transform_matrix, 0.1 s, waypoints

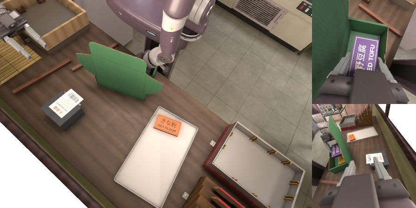R 504 -184 254, 0 88 -48, 100 0 0, 56. L 273 67 109, 16 -55 -82, -96 -27 0, 75. Base. Camera 661 353 795, -41 -14 -90, -56 82 13
right matrix: -0.004 1.000 0.001 0.504 0.476 0.001 0.879 -0.184 0.879 0.004 -0.476 0.254; gripper: 0.056
left matrix: 0.221 -0.962 0.158 0.273 -0.788 -0.272 -0.552 0.067 0.574 -0.002 -0.819 0.109; gripper: 0.075
base: 0.000 0.000 0.000

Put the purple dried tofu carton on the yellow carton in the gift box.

right matrix: -0.002 1.000 0.001 0.505 0.471 0.000 0.882 -0.183 0.882 0.002 -0.471 0.254
left matrix: 0.224 -0.961 0.161 0.275 -0.788 -0.276 -0.550 0.056 0.573 -0.003 -0.819 0.042; gripper: 0.074
base: -0.001 0.000 0.000
